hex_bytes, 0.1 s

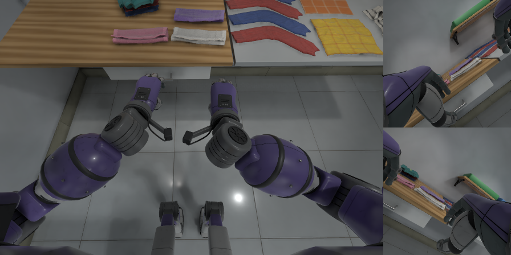R 73 409 281, 5 86 50, 9 -50 86, 40, tips 15 20 125, 21 74 126, 4 74 125, -13 75 122. L -101 416 304, 5 86 50, -9 50 -86, 39, tips 14 -20 124, 21 -74 126, 4 -74 125, -13 -75 122. Base. Head 0 66. Camera 1262, 0 91 41, 100 0 0

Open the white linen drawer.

80080080080080080096D8008008008008008008008008008008008007D27C988180E7F77F699C800800800800800800800800800800800800800800800800800
